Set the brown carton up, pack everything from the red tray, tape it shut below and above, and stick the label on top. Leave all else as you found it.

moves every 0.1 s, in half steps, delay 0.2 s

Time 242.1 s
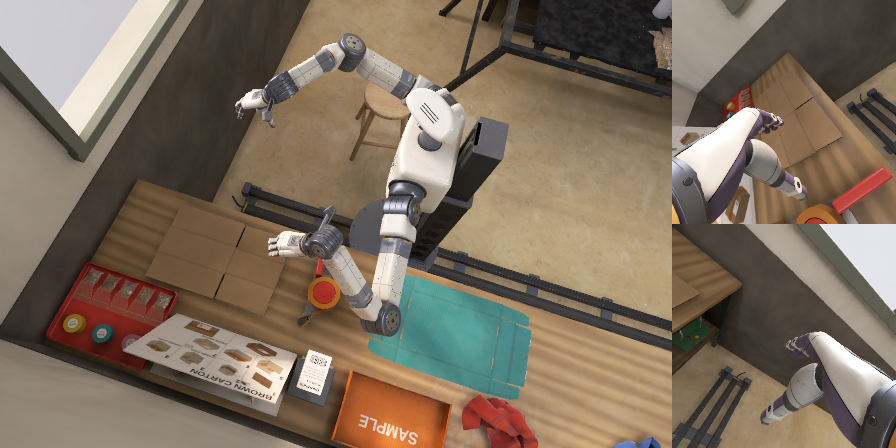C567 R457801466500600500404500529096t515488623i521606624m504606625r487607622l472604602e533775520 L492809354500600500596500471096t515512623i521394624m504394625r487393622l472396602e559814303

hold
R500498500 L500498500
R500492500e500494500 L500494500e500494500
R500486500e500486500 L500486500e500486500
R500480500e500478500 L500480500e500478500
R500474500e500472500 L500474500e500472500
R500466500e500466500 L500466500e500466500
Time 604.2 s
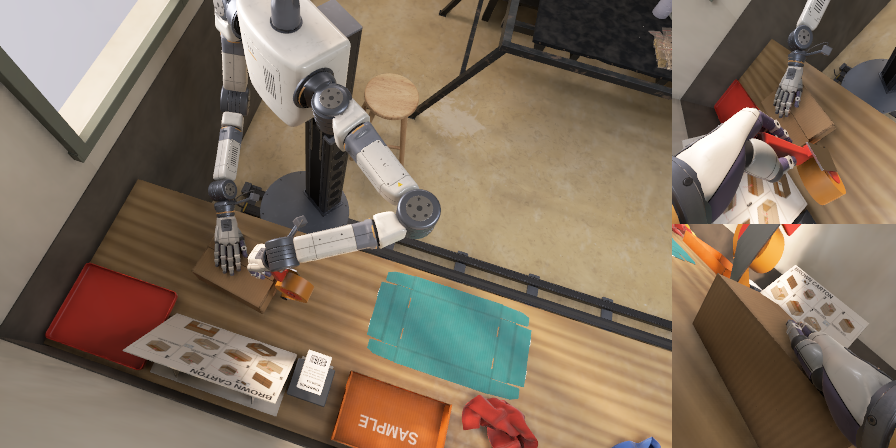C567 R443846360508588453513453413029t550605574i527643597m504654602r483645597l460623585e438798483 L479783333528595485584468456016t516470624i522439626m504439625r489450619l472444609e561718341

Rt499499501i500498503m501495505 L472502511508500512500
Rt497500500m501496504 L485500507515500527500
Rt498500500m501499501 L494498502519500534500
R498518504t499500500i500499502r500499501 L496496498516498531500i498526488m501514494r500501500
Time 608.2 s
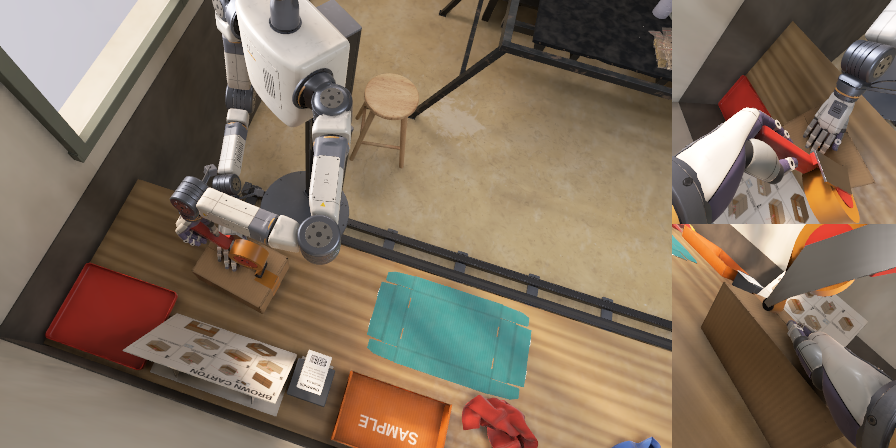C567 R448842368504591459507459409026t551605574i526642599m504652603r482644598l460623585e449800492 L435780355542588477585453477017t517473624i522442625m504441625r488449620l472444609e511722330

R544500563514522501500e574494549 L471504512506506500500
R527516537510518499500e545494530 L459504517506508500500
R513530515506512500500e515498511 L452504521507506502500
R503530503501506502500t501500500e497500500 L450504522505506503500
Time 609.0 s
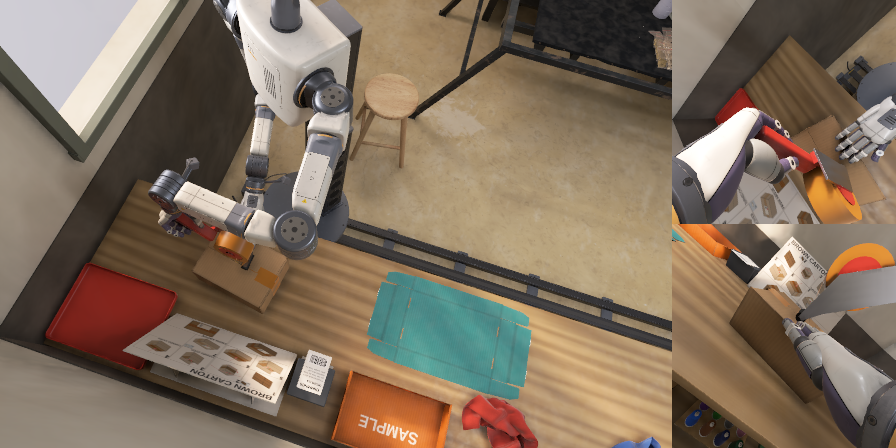C567 R459844383495594466488466407033t557603574i526646594m504657598r482647595l460623585e464800504 L421780362544587478582451469017t519473624i523442625m504441625r489450620l472444609e493723333

Rt497501500m500495506r500496504 L471504512
Rt501500500i500496505m500494507 L487504503t504458480r500501500
Rt503499500i501496504m500493508r500496505
Rt501500500m500493508r500496505
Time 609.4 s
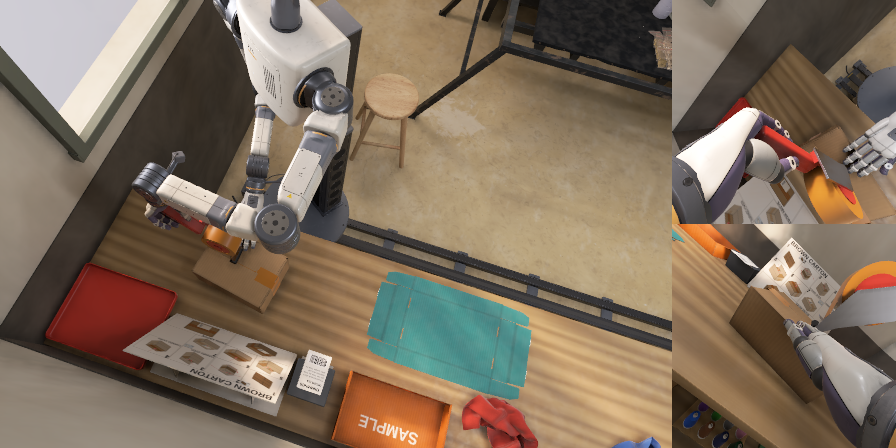C567 R458844383495594466488466407032t554604574i527646594m505657598r482647595l460623585e464799504 L413780366544587477581451467017t519473624i523442625m504441625r489450620l472444609e486723336

Ri500495505m500493509r500496505 Lt503458480m501511495r499498501
R498516501509500498500i500495506m500492509r500495506 L499502496
Rt501500500r500494506 L499502496499500498500
Ri500495506m499493507r500494506 L497502497494500490500
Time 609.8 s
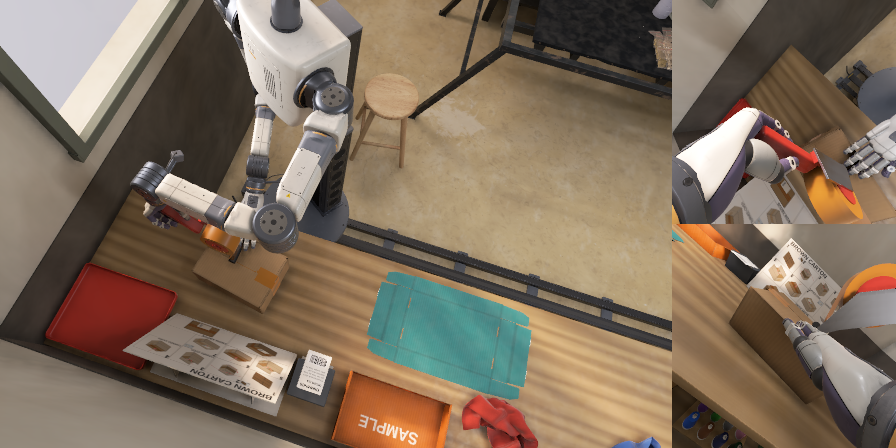C567 R458844383495594466488465407032t556604574i527645594m505656599r482647595l460623585e464799504 L413780366543587477581451467017t519473624i523442625m505441625r488450620l472444609e486723336

Rt499500500i500495506m499492509 L497502497489502478500
Ri500495506m499492509r500495506 L497500497484502469500i497523489r500499500
Rt499500500m499491509r500494506 L499496496481500466500
Rr500495506 L506494492481502469500
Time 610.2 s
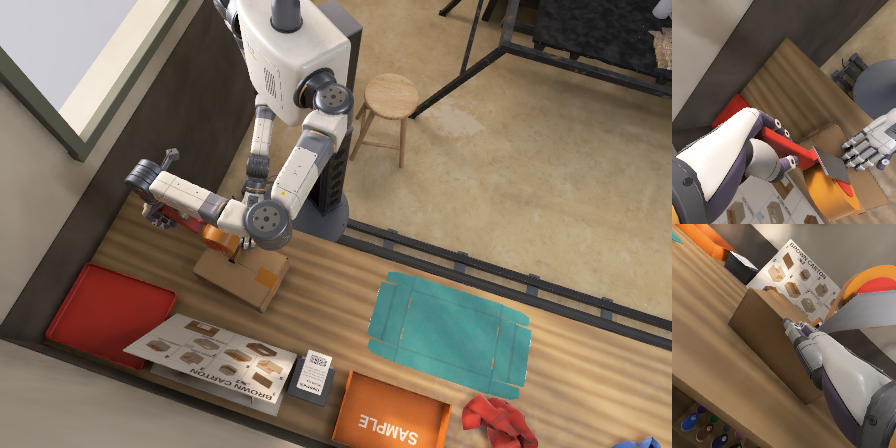C567 R458844383495594465487465407030t556604574i527644596m505655600r482645597l460623585e464799504 L413780366554580472574440470016t519471624i523441625m506441625r488448621l472444609e478721340

Rm499491509 L527496485486506478500t501460481i499522491m499510495r500502499
L547496478492508488500
L562494473498510494500e549488471
Ri500496504 L567494471499512496500e559486468
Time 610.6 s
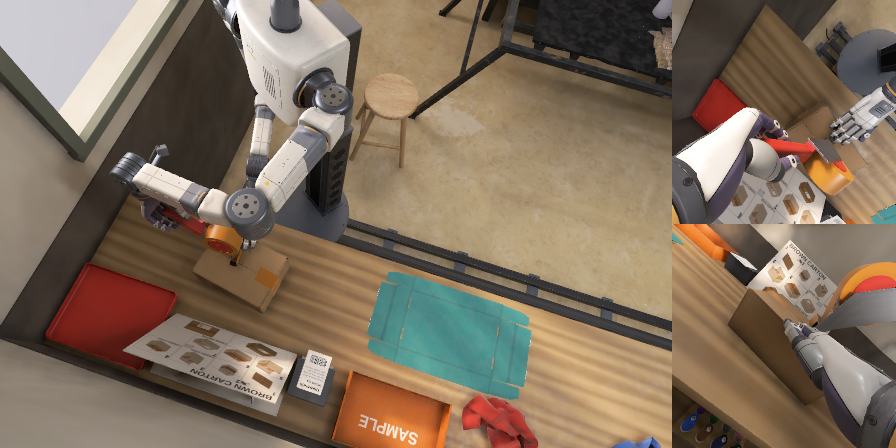C567 R458844383495593465488464407030t555604574i527643597m505654601r483645598l460623585e464799504 L417779363566565462560424476015t521471624i519440625m505443624r488449620l472444609e475719341

L565498471497510497500t497462481m501509496r500499500e557490472
Ri500496504 L559502470
Rm499491509r500496504 L553504470502502499500t494463482i503525490
L546506474504500502500r501502500
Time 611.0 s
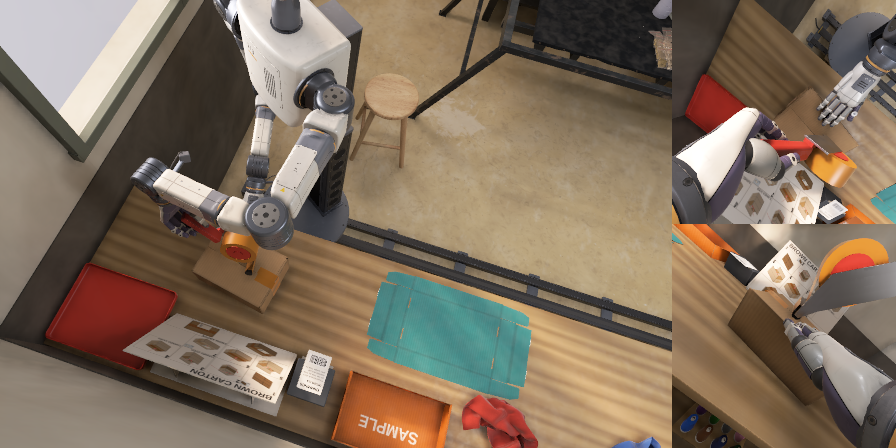C567 R458844383495593465488464407030t555604574i527643597m504654601r482645598l460623585e464800504 L432779357564564457558423472014t523469624i517439625m504443624r488449620l472444609e488717335

L530504482509500513500t493463481r501502500
L515504490514500525500
Rm499491510 L502504496517500532500t493463482i503526489r500498501
L497504500519500534500t495464482m501513494
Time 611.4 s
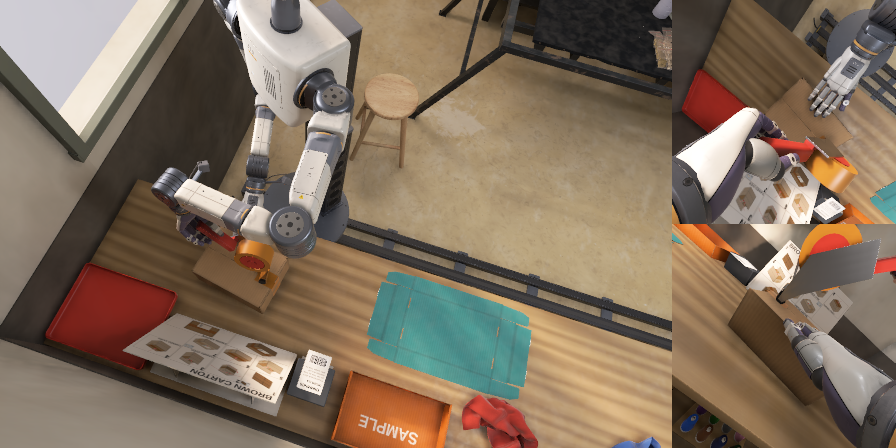C567 R458844383495593465488464407030t555604574i527643597m504654601r482644598l460623585e464800504 L440780353558571460564430468014t521469624i517438626m504441625r488450620l472444609e502719331

L491502502516500528500
L491502502511500519500t501465483m500517492r500502499
Rm500492509 L491506502508500512500
Lt504462483i503523490m500514493r500503499
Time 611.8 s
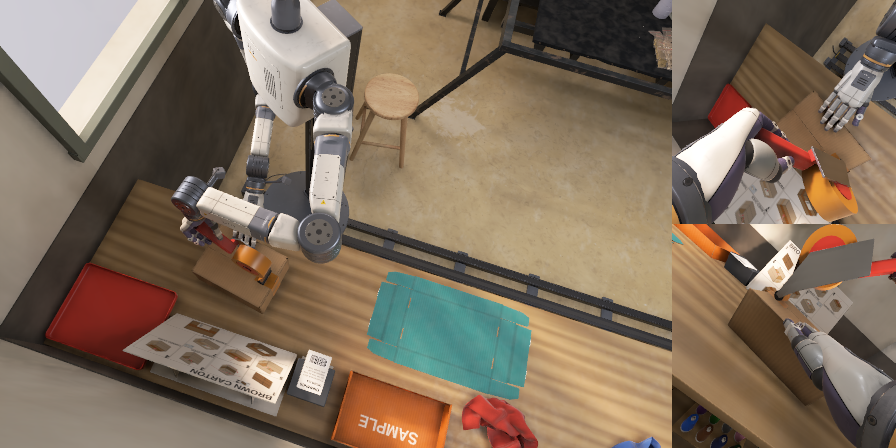C567 R459844383495593465488464407030t555604574i526643597m504654602r482644598l460623585e464800504 L439780354542585468577448462016t512470623i517440626m505439626r488448621l472444609e512720330

Rm500492508
Rm499491509
Lt505461482i504522490r500499500
L497502497
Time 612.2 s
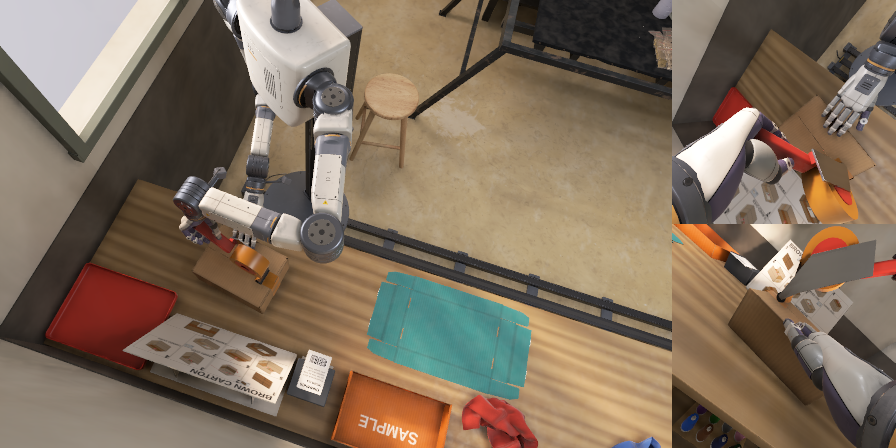C567 R458844383495593465488464407030t555604574i527643597m504654602r482645598l460623585e464800504 L438780354540586468578450462016t511471623i516441625m504439626r488449620l472444609e512721330

L497500497
Rm499491509r500497504 L499498498t506462483r501503499
L499498498505500506500
Rm499490509 L499498498
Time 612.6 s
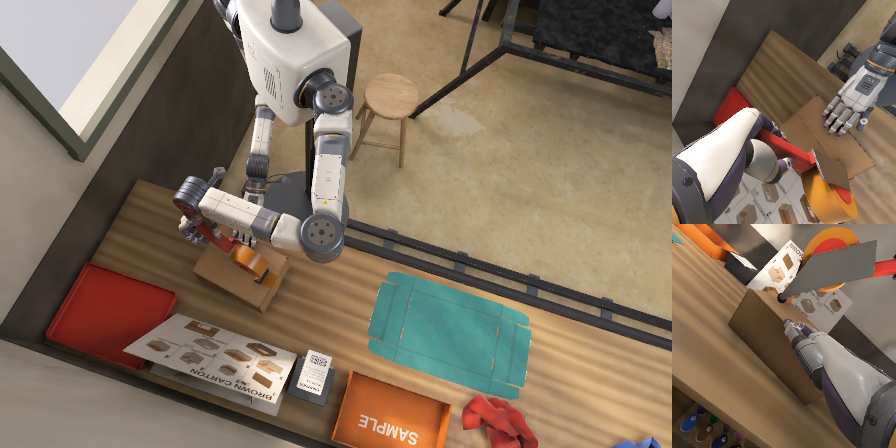C567 R458844383495593465488464407030t555604574i527643597m504654601r482645598l460623585e464800504 L438780354540586469578450462016t511470623i516440625m505439626r487448620l472444609e513720330

Rr500498502
Li504523490r500501500
Rm499490510
Rr500497503
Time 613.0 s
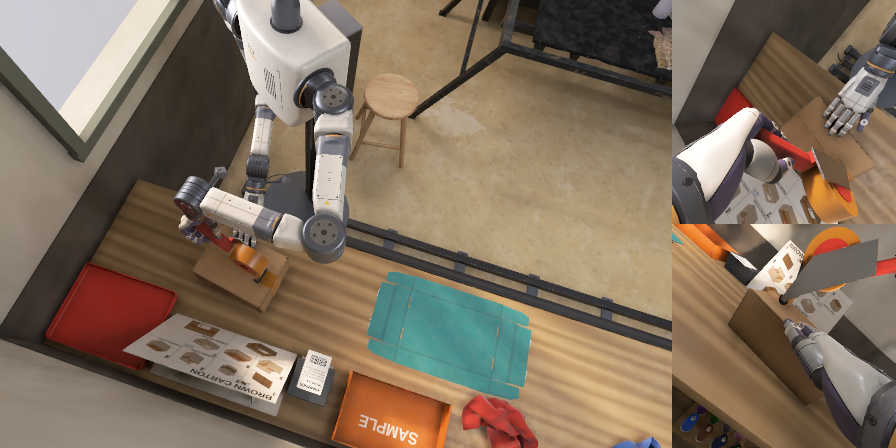C567 R458844383495593465488465407030t555604574i527643597m504654601r482645597l460623585e464800504 L438779354539587470578451461016t512470623i515440625m504439626r488449620l472444609e513720330

Rr500496503 L497506497t506462482i504524489r500499500
Rm499489511
L499508498
Rm499488512r501495505 Lt507462483i499522490m500515492r500503499
Rr501496504
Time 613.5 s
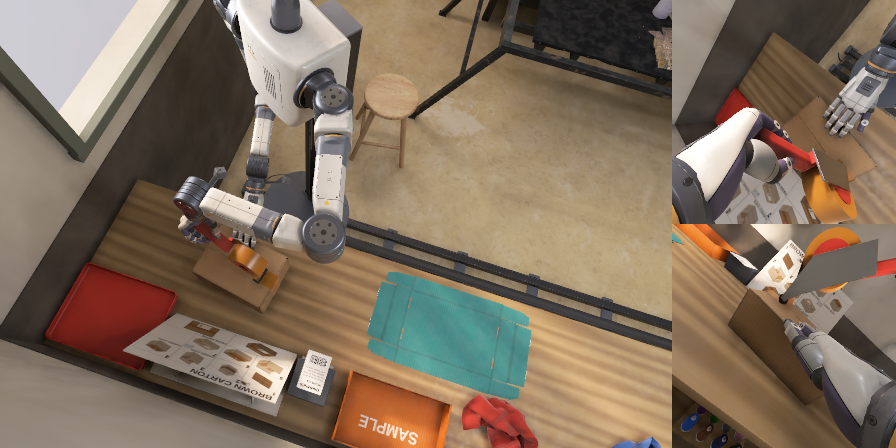C567 R458844383495594465488465407030t555604574i527643597m504654601r482644597l460623585e464800504 L438779354539587469578452461016t512470623i522441626m505438626r488447621l472444609e513720330

L500506497t509462483i497520491r501504498
Rr500496504 Lr500499500
Rm499489511r500497504
Ri500497504 Lt510462483i501522490m500516492r500499500
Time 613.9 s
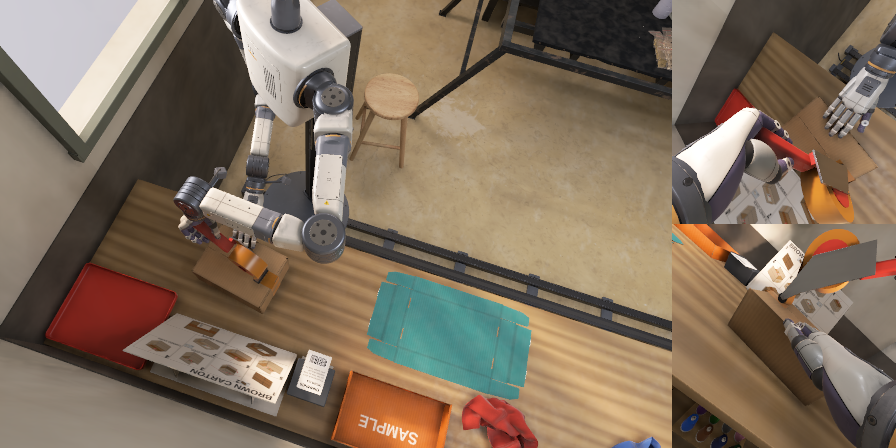C567 R458844383495593465488464407029t555604574i527643597m504653602r483644598l460623585e464800504 L438779354539587470578451461016t511470623i519440625m505438626r488450620l472444609e513721330

L490504501r501501499
L481504506e492496499
Rm500489512 L468504512
Ri500496504 L458504518
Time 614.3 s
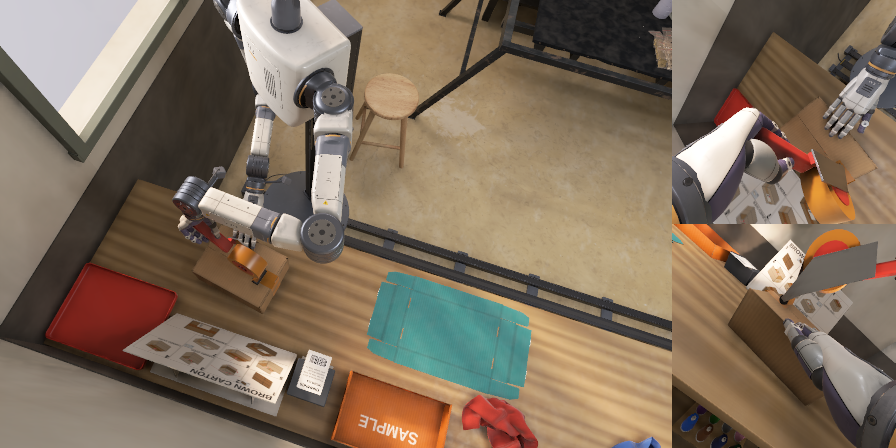C567 R459844383495593465488464407030t555604574i527644597m504654602r482644598l460623585e464800504 L436780355539587470578451461016t512471623i517440625m505439626r488450619l472444609e511720330

L453504522t510461482i503523490
Rm500490510 L455504521
Ri500497503m499489511r500497504 L464504513
L474504509
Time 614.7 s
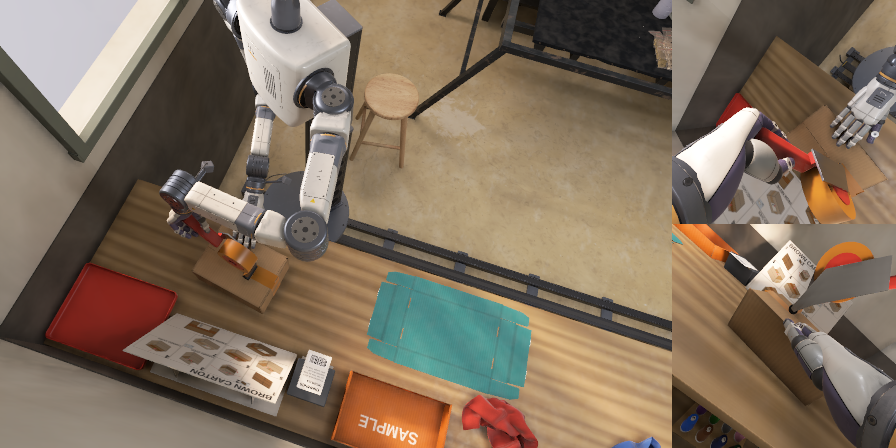C567 R458843383495593465488464407030t555604574i527643597m505654602r483644598l460623585e464800504 L428780359540587469578451461016t513471623i518440625m505439626r488450619l472444609e501720331

Rm499490510r500498503 L485504505
Ri500497503
Rr500498502
Rr500498502 Lt510461482
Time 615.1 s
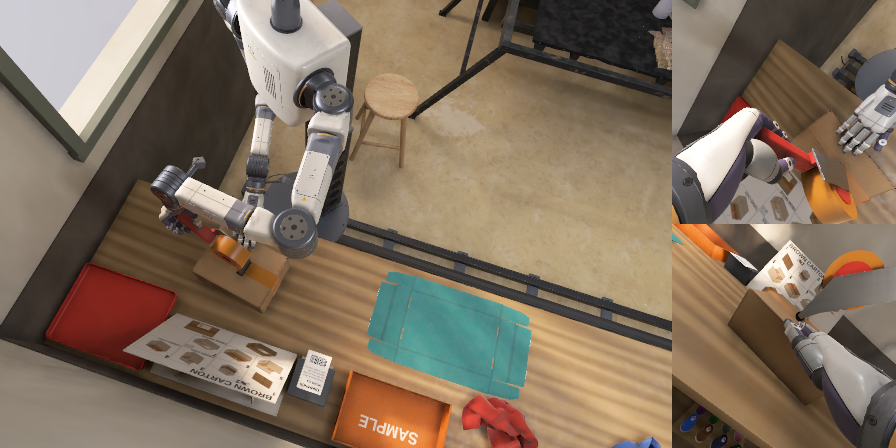C567 R458844383495593465488464407030t555604574i527643597m504654602r482645598l460623585e464800504 L424780361540587469578451461016t513471623i519440625m505439626r488450619l472444609e497721332

L496504498
L489504502
Rr500497503 L478504511
Rm499489510 L465504517
L453504522
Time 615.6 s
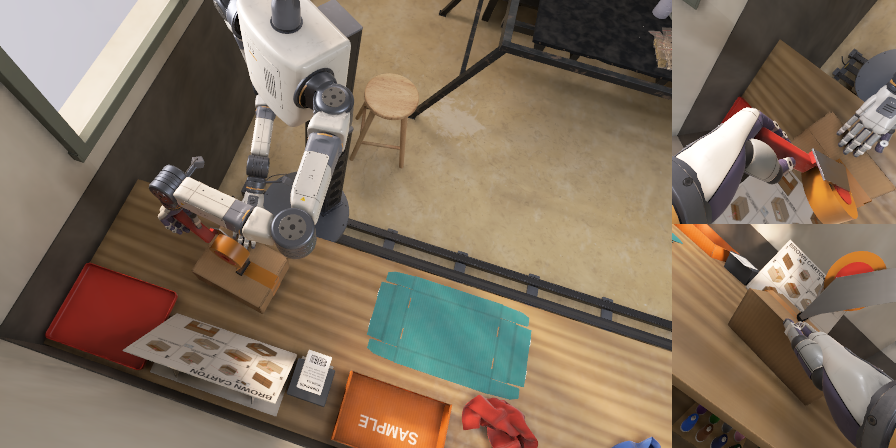C567 R458844383495593465487464407030t555604574i527643596m504654601r482645597l460623585e464800504 L422780362540587469578451461016t514471623i519440625m505439626r488450619l472444609e495721333

Rm499488510 L448504526
Rm499488511 L450504527e461498516
Rm499487512 L448504526
L447504527t511461482m500515492
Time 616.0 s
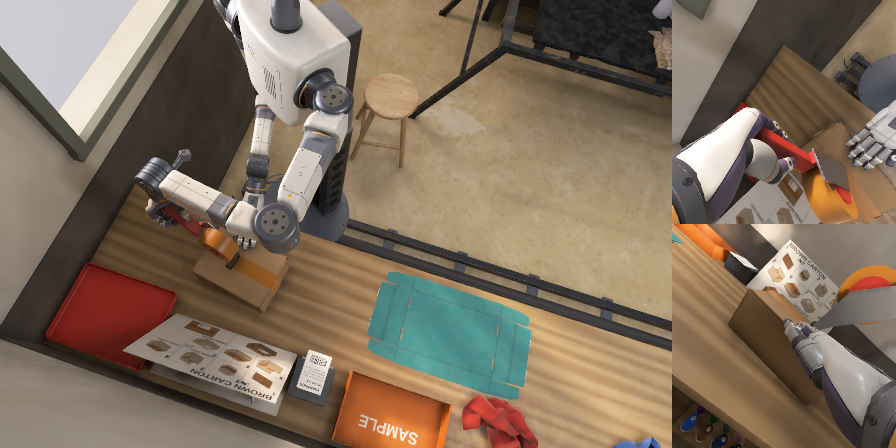C567 R458844383495594465488465407030t555604574i527643597m504653601r482645597l460623585e464800504 L412780368540587469578451461016t514471623i519440625m505439626r488450619l472444609e484721336

L447504527
L450504525
Rr500498503 L459504520r499499501
L471504512
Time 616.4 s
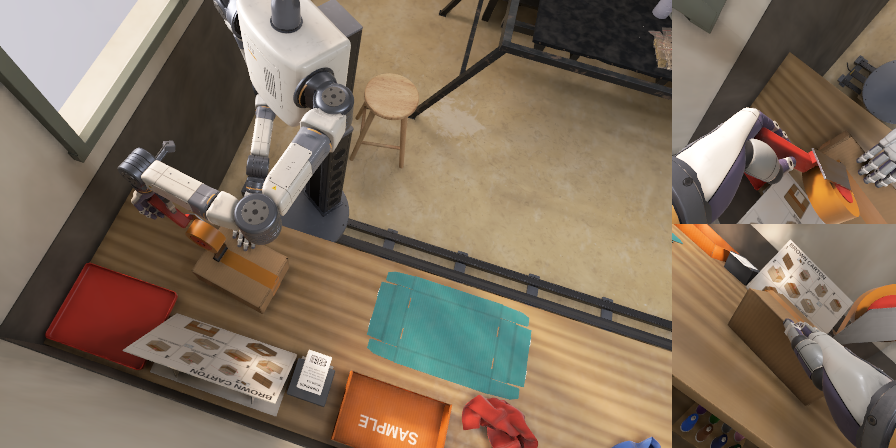C567 R458844383495593465488465407030t555604574i527643597m504653601r482645598l460623585e464799504 L402780373540586469578450461016t515471624i519440625m505440626r488450619l472444609e474721342

Ri500497504m500487513 L484504506
Rr500499502 Lt509461482r500501500
Rr500498502
Rm499488513 Lr501500500
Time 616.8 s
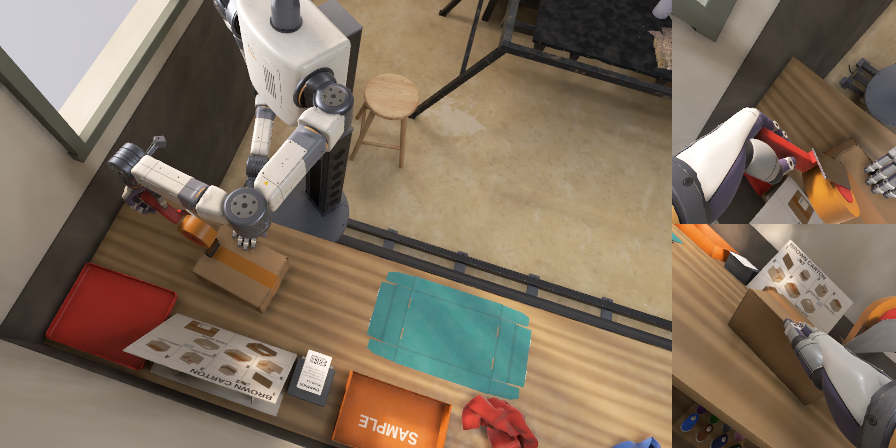C567 R458844383495593465488464407030t555604574i527644597m504653601r482645598l460623585e464799504 L398780375540586469578450461016t515471624i519440625m505440626r488449620l472444609e470721344

Ri500498503r500497503 L497504497r500498501
Rm499488512r500499501 L490504501504500505500
Ri500498502 L481504506505500503500r500501500
Rm500487512 L469504513503498500500r500501500
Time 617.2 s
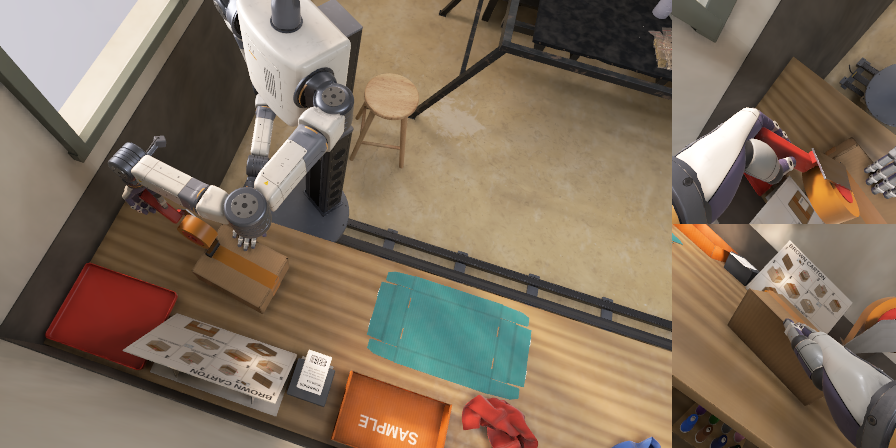C567 R458843383495593464488464408029t555604574i527643598m504653603r482644599l460623585e464799504 L397779376540587470578451461016t515471624i519440625m505440626r488449620l472444609e470721344

Rr500499500 L462504517499498496500
Rm500489510r500499500 L462504517495500488500r500498501
Rr500499499 L465504514491500481500
Rr500499499 L474504512486500475500t503462482i501525489r500497501
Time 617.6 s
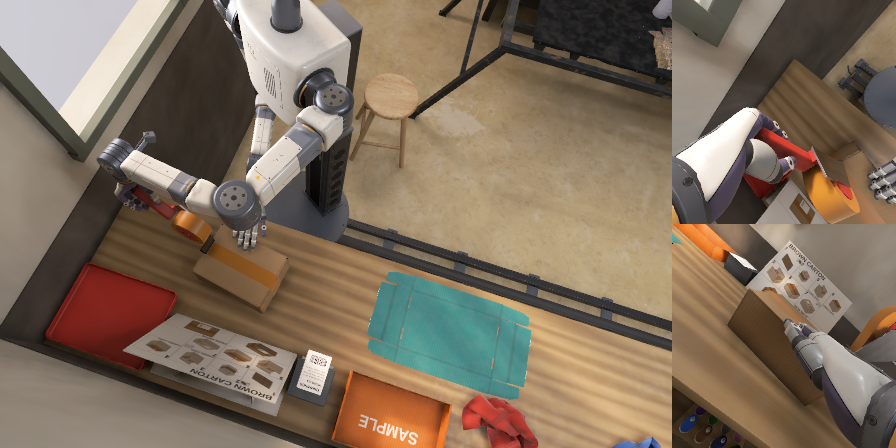C567 R458843382495593464488464408029t555604574i527643598m504653603r482644599l460623585e464799504 L391780379545583468575445463015t520470624i519439626m505441625r488449620l472444609e461721351

R500522506i500498501r500500498 L482502510483500468500t496465483i502528487m500511494r500499500
Rr500501496 L481508511481500466500
Rr500502495 L475514514484500472500t492465484i499528488m500508496r500502499
Ri499497503m499489511r500502495 L473526515489500481500t491465483i500528487m500507496r500503499
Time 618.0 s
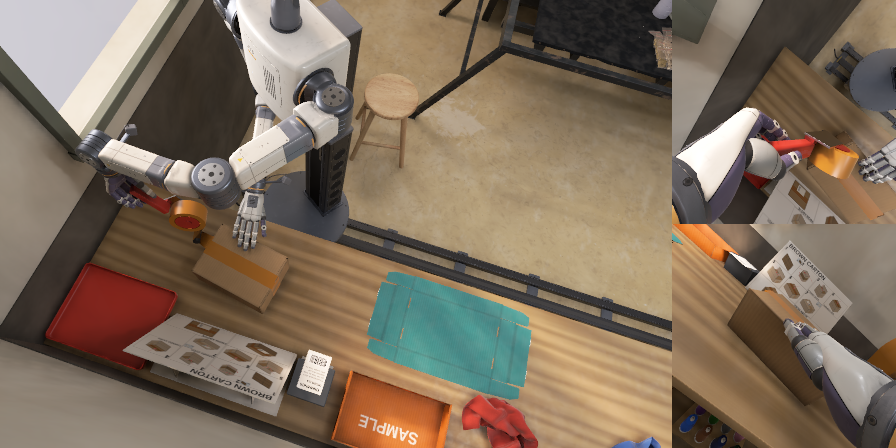C567 R458844383495593465488464407030t555604574i527643596m504654602r482645597l460623585e464799504 L386781381562568460561427470012t527468623i519438626m504445623r488447621l472444609e447721367

Rr499502495 L478536514494502487500
Rr500498503 L488534508496502493500t491463482i497524489r500500499
Rm499487513r500497506 L498526501i496523490r500498501
Ri500497504r500497505 L502512496497500497500
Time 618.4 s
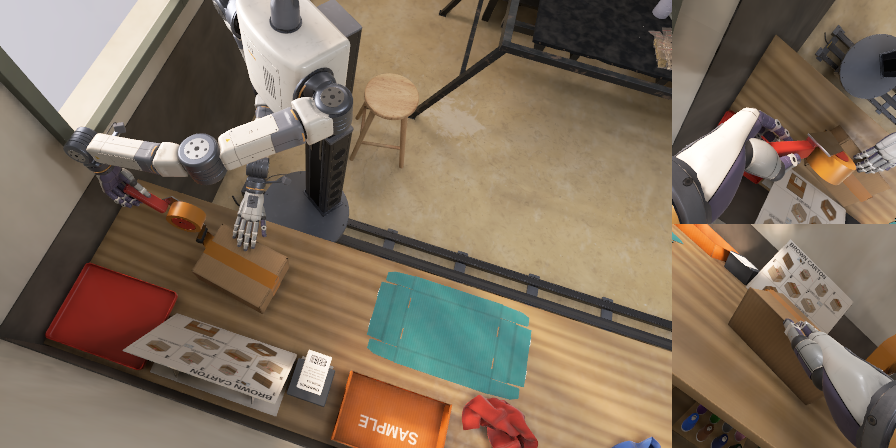C567 R458844383495594465487465407030t555604574i527644595m504655600r482647593l460623585e464799504 L382787384568560457554420473015t522470624i524439626m503442623r488450620l472444609e440725382

Rr500497504 L500504497i498524490m502510496r500502500
Rm499487513r500499501 Lt495464482i503529487r500501499
Ri500497504m499487513r500499502
Rm499486513 Li498525489m501512495r500498501
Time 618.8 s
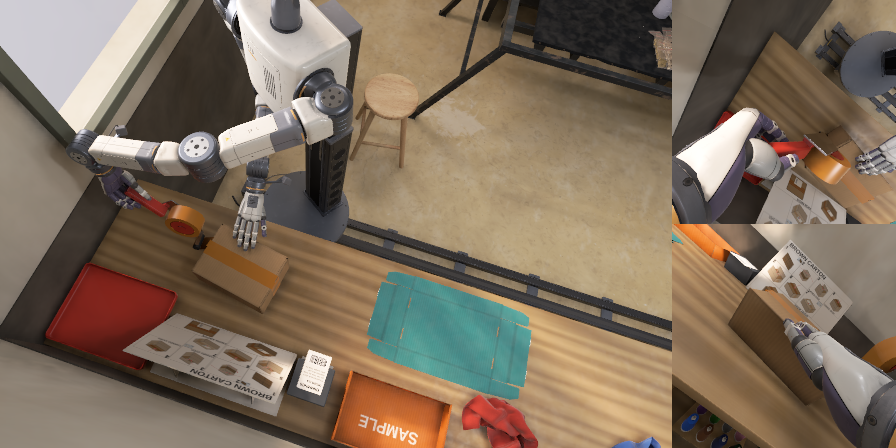C567 R458844383495593465488464407030t555604574i527644596m504654601r482645596l460623585e464799504 L382789384568559456553419474016t519470624i522438626m504440624r488449620l472444609e439726383

Rm499486514 Lr501500500
L503500497
Rr501499502 Li501527488r500501499
hold
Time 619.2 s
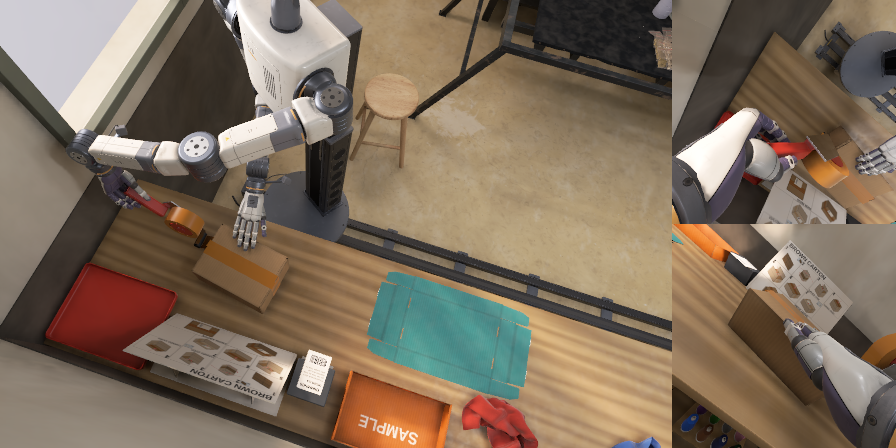C567 R458844383495593465488464407030t555604574i527644597m504654601r482645597l460623585e464799504 L382789384568559456553420474016t517470624i518439625m504440624r488449620l472444609e439726383

Rr501499501 Lt497463482i501526488r500502499
Rr500498502 Lt498462482i498522490
hold
Rr500499500 L503498497497502497500
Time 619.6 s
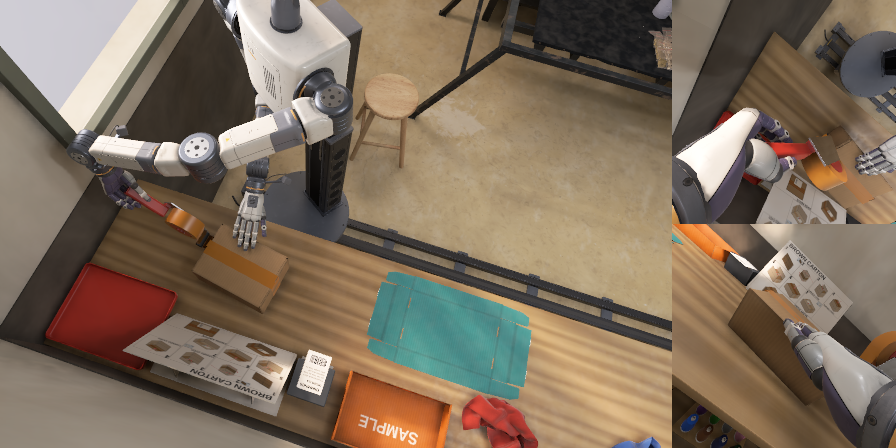C567 R458844383495593464488464407030t555604574i527644597m504654602r483645598l460623585e464799504 L382789384568559456553420474016t515471624i522440625m504439624r488450619l472444609e440726382

Rm500486513 L508496493494506500500t500462482i496520492
L512498490492510499500
Rr500500499 L517500486491508492500
Rr500500499 L518502487490504485500t502462482i498523490
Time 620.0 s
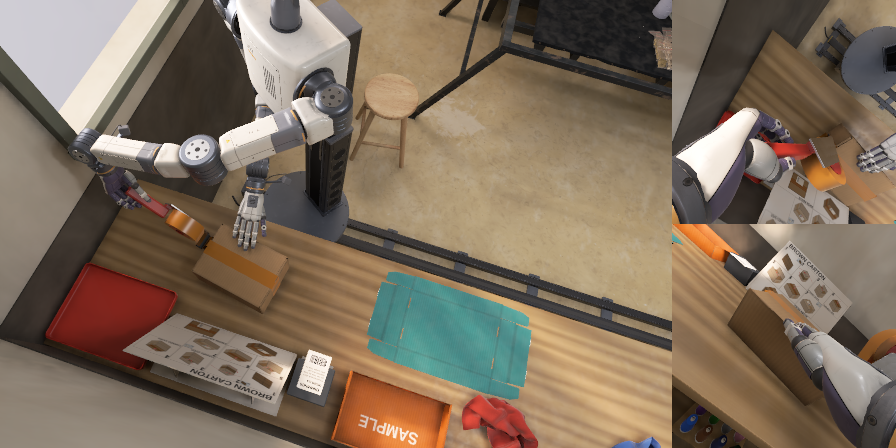C567 R458843383495593464488464408029t555604574i527643597m504653602r483644599l460623585e464799504 L384789383565558452553419474017t514470624i522439626m504439624r488450619l472444609e441726379

Rm499487512r500500498 L515504493490502482500
Rr500500498 L509504495491500484500i500526488r500498501
Rr499500497 L506502495i503529487
Rm499487512r499501496
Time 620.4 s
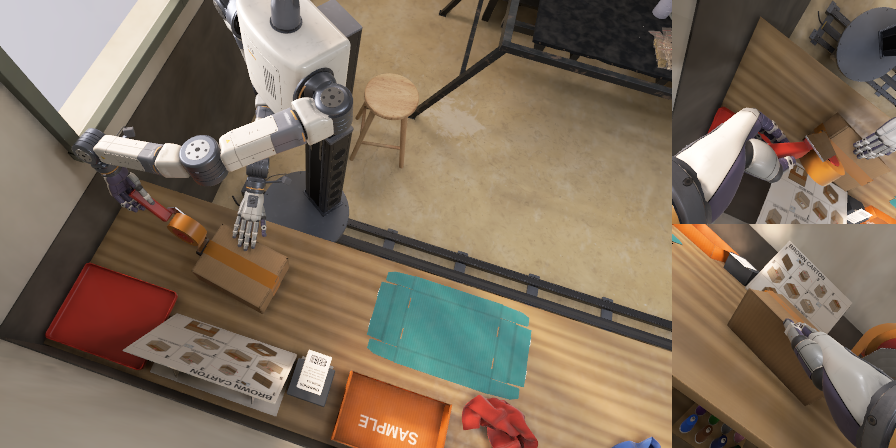C567 R458843383495593464488464408029t555604574i527643597m505653602r483644598l460623585e464799504 L386789381569550448546414477017t515469624i517437626m504438625r488451619l472444609e440727382

Rr499502496 Lt500464483i500528488
Rr499502495
Ri500497503r500500501
L509498495495500491500i498527489
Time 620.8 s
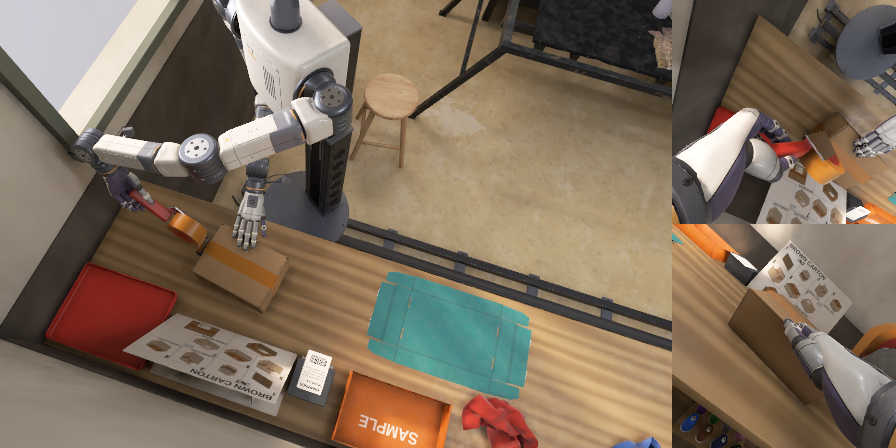C567 R458844383495593465488464407030t555604574i527644597m505654601r482647594l460623585e464799504 L386789381568551447546414478017t516469624i521437626m504438625r488450620l472444609e440727382

Rm499486513r500500501 L507494496i498526489r499500500
Rr501498503 L509492498495498488500
Ri499497503r500499502 L507494499
L504504499i498527488r500499500
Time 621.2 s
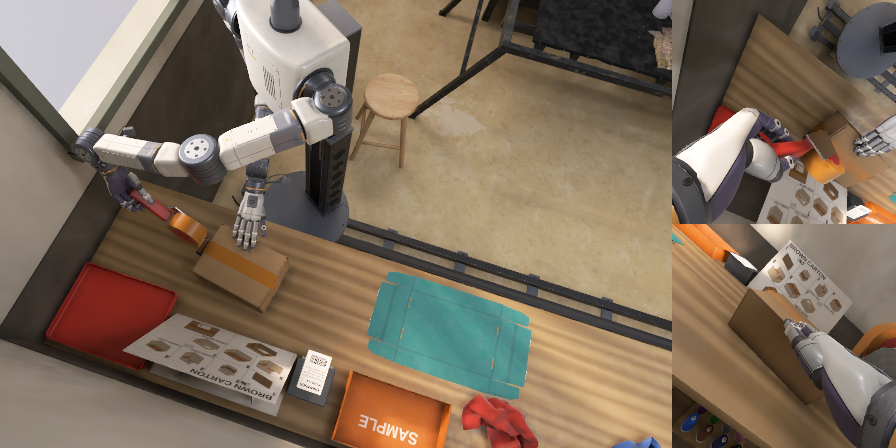C567 R458844383495593465488464407030t555604574i527644596m505654601r482646595l460623585e464799504 L386788381568550447546414478017t516469624i522436626m504437625r488450620l472444609e440726382

L506516498
Ri499497504m499485514r500499501 L506526498
Ri499496504 L506530495i499529487r501501500e497532524
Rr500499502 L506528495e498532523
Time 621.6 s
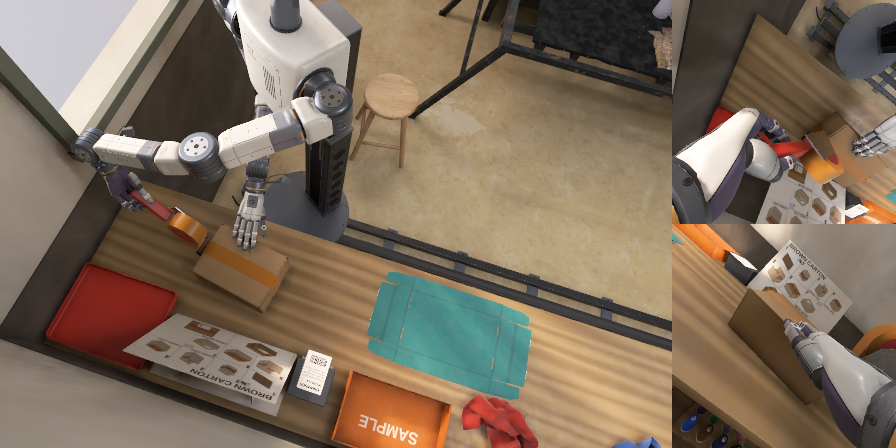C567 R458844383495593465488464407030t555604574i527644596m505654601r482645597l460623585e464799504 L386791382569549447545413478017t515469624i520436626m504437625r488450620l472444609e439728384

Ri500497504 L506524495e499524520
Ri500496505e495494491 L506508495502500499500i497527489m500515495e508506491
Rr501497503 L507490496506500510500e522494452
Ri499497504r501496504e495492491 L510470494513498521500e537482418
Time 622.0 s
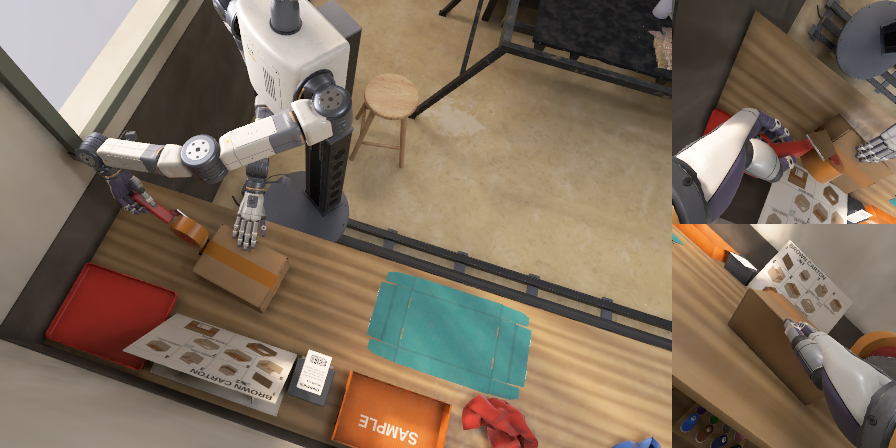C567 R458844383495593465488464407030t555604574i527644597m505654601r482646597l460623585e464801504 L386795382568551447546414478017t516469624i522437626m504438625r488450620l472444609e440732383

Ri499497503 L510456494516500528500i501529487m501513495r500499500e549478407
R500518506i500498502r501500500 L513432491518500530500i503530486e557468406
R500514506i499493507e488500492 L522416489515498527500e562466410
R500506506i500498502e476498494 L532404483515498527500t501464483i498526488r500502499e570464413
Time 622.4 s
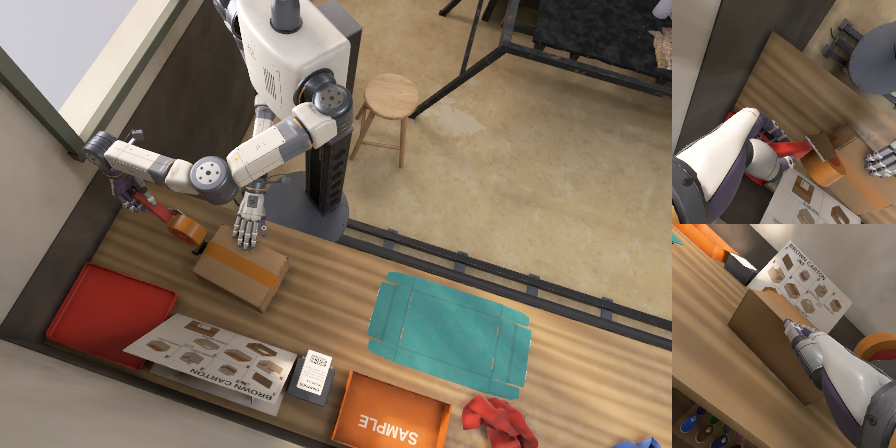C567 R458843382495593464488464408029t555604574i526643598m504653603r482644598l460623585e464800504 L388787381555569454563429468017t515470624i521438626m504438625r488450620l472444609e450728364

R500496506i500499500m499487512e469500495 L539406477515500527500e577468421
R500494506i500500498r499500500e469504495 L550412473516500528500e590476420
R498496504i500501497m499490509e475504495 L565418465518500530500t502464483i497524489m500514494e611484420
Ri501503495m499491508e483502496 L574422460519500531500e626494426
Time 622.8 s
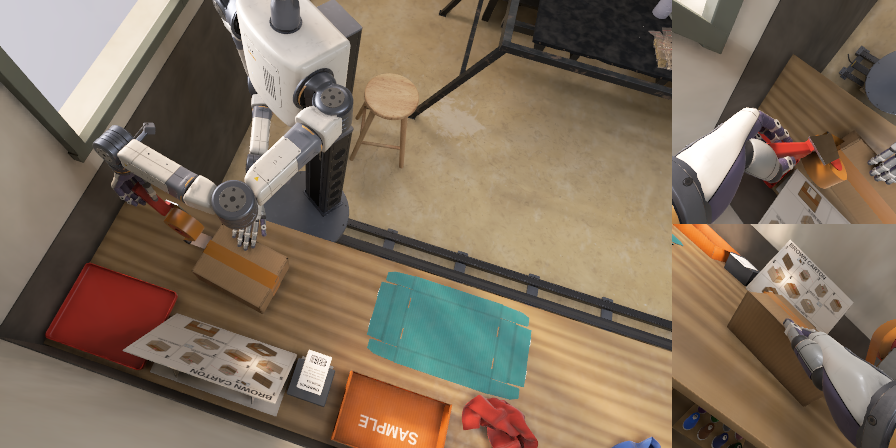C567 R459841383496594467487467407025t555604574i526639603m504648608r483645598l460623585e459800504 L396768376537585463577450461017t514470624i523439626m504438626r488450619l472444609e468721346

R500504503i501505494m499492507 L575424459517498532500e632496436
Rm499493506 L566436467516498528500t504463483i495521491r500501500e618496453
Rm500495505 L552450474513500521500
Rm500496504 L528470486508500512500
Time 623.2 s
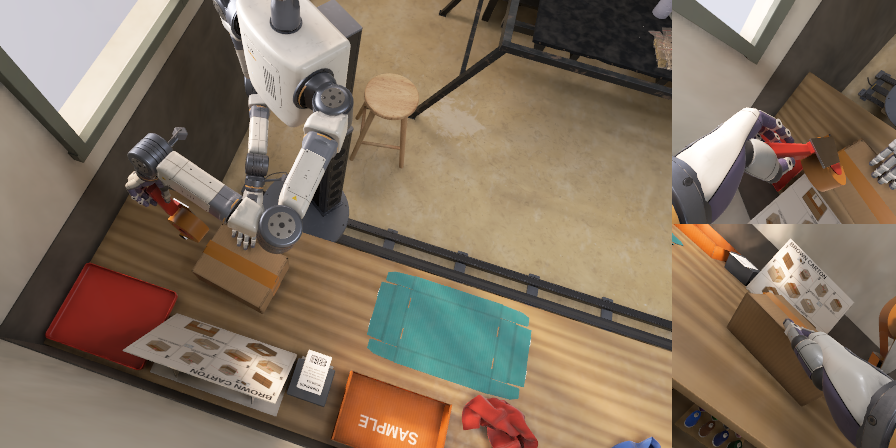C567 R459840383496595468487468406025t555604574i527640601m503646609r482645598l460623585e457801504 L411753369514596475587476457017t513470624i525440625m503438626r488450619l472444609e494720333

Rm500497503 L507488496503500503500t505463483i496523490m502514494r500499500
Rm501497502
Rm500498501
Rm500498501 Lt508462482i489515494m500516493
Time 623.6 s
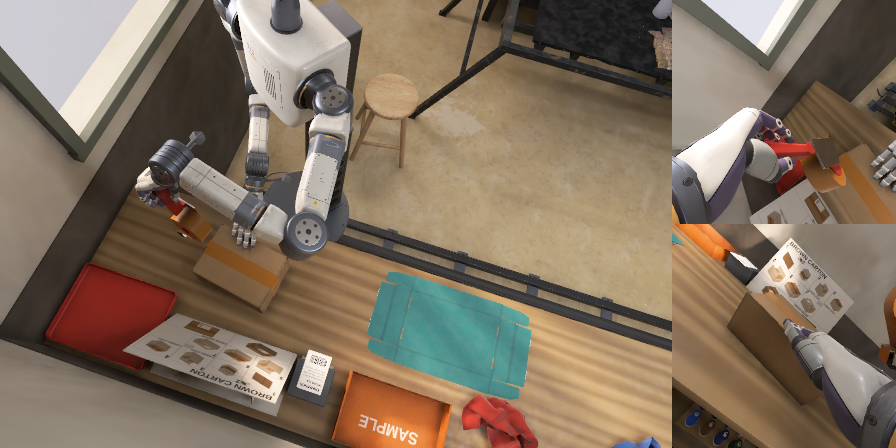C567 R458840383496595468487468406026t555604574i527641600m504648608r482645598l460623585e457801504 L414749367509597479588483456016t512471624i531443625m504437626r488450620l472444609e501720331

Rm499500500 L503498500500500500500t510462482r500502499
Rm499500500 Li491518492
R494502502m500501499 Lt509464483i495525488 B499501502
R488502505502502499500m500502498 Lt506464483i496527487m502515493r500498501 B499502505
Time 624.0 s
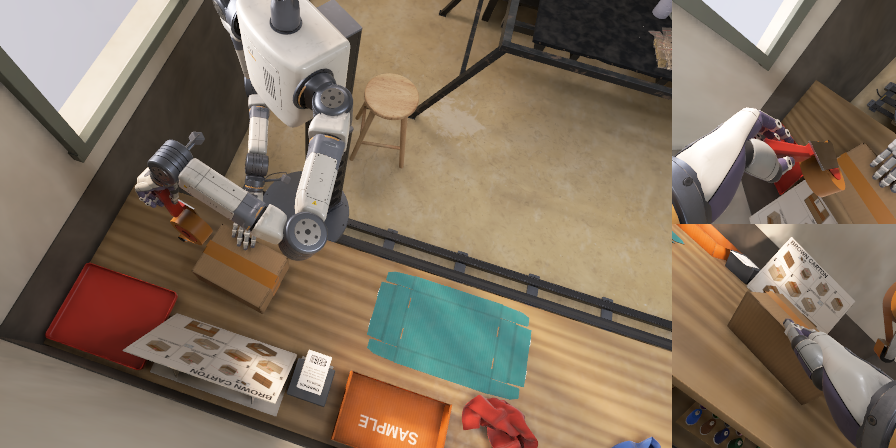C567 R458841383496595469487469406026t555604574i527641600m504650606r482645598l460623585e457801504 L414750367508597479588483456016t515469624i523438626m502438626r488451619l472444609e501720331

R482500507502504499500m500502498 L500496500500500500500 B498504507
R478500508500506500500m499502498 B497505510
R472500511500506500500m500502498 B496506513
R468500515500506500500 B495507516
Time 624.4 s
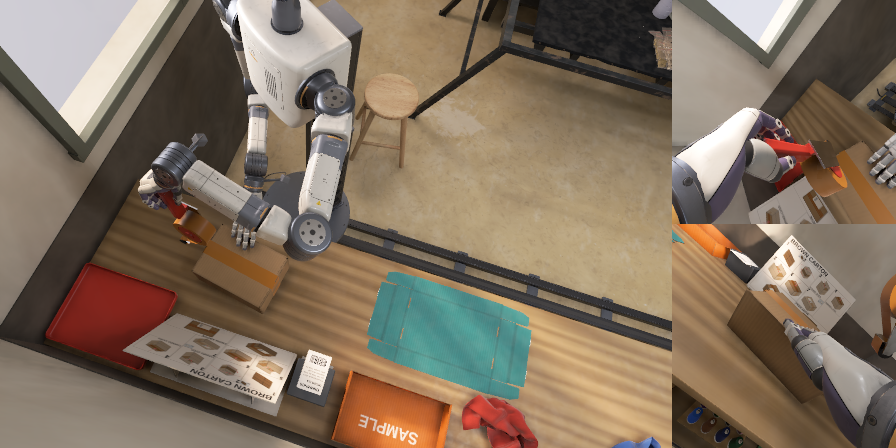C567 R458841383496595469487469406028t555604574i527641600m504652604r482645598l460623585e457801503 L418749364509597479589483458016t515470624i525439626m503439626r488450620l472444609e506720330

R462500520500506500500 Lt507463482r500501500 B495508518
R457500521500508500500 L501498502 B494509519
R453500522501508502500 B494509520
R454500524501508502500 Lr500498501 B494510521
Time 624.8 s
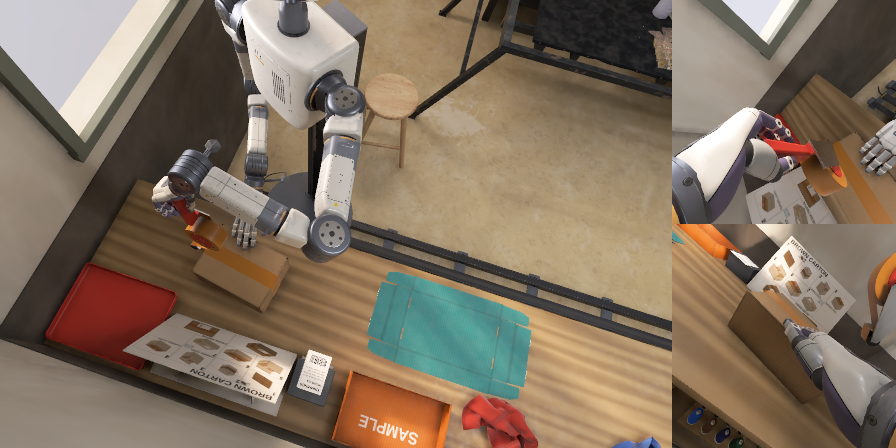C567 R458841383496595469487469406028t555604574i527641600m504654602r482645598l460623585e456801504 L428749359510597480591483463016t516470624i525439626m503439626r488450620l472444609e517720330

R453500525500510500500 B494511523
R453500525500510500500 B494511523
R451500523500510500500 B494511522
R453500525500508500500 B495511521
